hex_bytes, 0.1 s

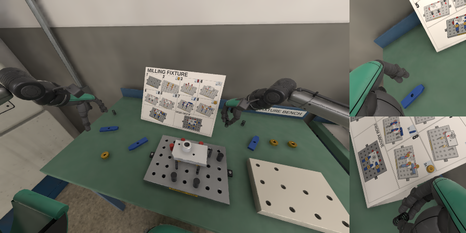R 228 357 378, 1 100 1, -40 -1 92, 7, tips 15 37 124, 24 59 125, 6 58 125, -10 41 56, -22 42 51. L -323 303 352, 1 100 0, -9 0 -100, 95, tips 15 8 124, 23 -102 125, 6 -102 126, -10 -40 66, -22 -40 59. Base. Head 15 35. Camera 475, -2 65 76, 100 2 0

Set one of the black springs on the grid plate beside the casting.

8FC7807C48067EF7E2FFF8008008008037F87F38008008008028207ED80080080080080080080080080003B800800800800800800800800800800800800800800800800800800800800
